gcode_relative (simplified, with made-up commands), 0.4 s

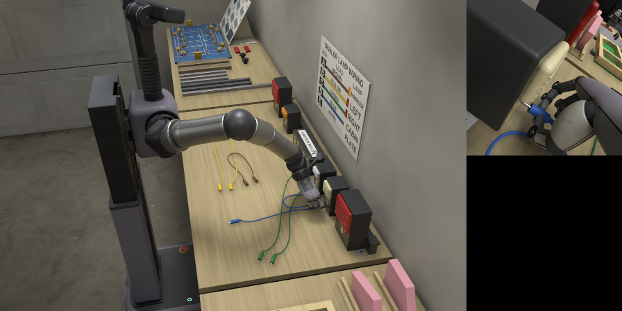R 556 -304 850, 33 0 -94, 1 -100 0, 1, tips 15 29 90, 18 47 92, 5 38 52, -8 37 47. Base. Camera 112 -1310 1845, 12 80 -59, 98 -18 -4

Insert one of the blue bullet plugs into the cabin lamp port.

G91 G1 X0.6 Y0.2 Z0.4 A0.0 B0.0 C0.0 S0.0
M100 (thumb) 1.8 10.5 -8.6
M100 (index) 2.6 -7.3 -7.4
